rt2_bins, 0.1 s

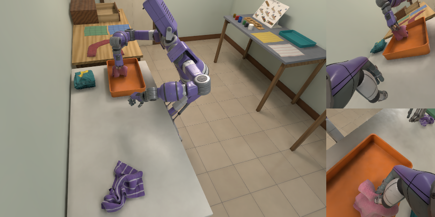R 472 -122 125, 0 -47 -88, 0 88 -47, 0, tips 15 33 125, 21 49 125, 3 49 126, -12 47 121. L 428 334 121, 11 -14 -98, -63 75 -18, 25, tips 14 -27 125, 21 -67 125, 4 -67 125, -13 -68 122. Base. Camera 569 1266 1034, -23 -66 -71, -96 28 5

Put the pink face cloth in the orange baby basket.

0 128 133 126 128 128 128 255 128 128 128 128 128 128 128 128 128 128 128 128 128 128 128 128 128 128 187 128 128 128 128 128 128 128 128 128 128 128 128 128 128 128
